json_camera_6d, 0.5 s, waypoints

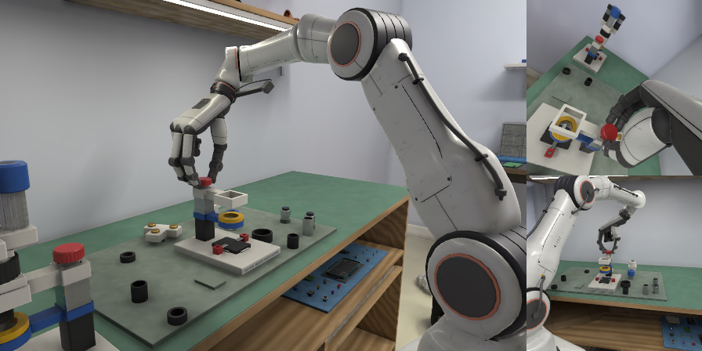R -139 3 857, 0 98 21, -71 14 -69, 28, tips 21 42 176, 34 93 177, 9 90 177, -14 57 91, -30 56 82. Base. Camera 359, 1 -98 -21
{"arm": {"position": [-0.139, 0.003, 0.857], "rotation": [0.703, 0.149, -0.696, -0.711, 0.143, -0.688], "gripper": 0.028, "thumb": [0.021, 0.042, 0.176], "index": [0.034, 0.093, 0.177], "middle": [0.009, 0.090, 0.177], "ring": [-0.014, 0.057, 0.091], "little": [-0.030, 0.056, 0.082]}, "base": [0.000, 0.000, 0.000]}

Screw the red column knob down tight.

{"arm": {"position": [-0.137, 0.002, 0.857], "rotation": [-0.035, 0.206, -0.978, -0.999, -0.015, 0.032], "gripper": 0.012, "thumb": [0.023, 0.052, 0.174], "index": [0.033, 0.088, 0.177], "middle": [0.009, 0.087, 0.177], "ring": [-0.014, 0.058, 0.084], "little": [-0.030, 0.058, 0.076]}, "base": [0.000, 0.000, 0.000]}
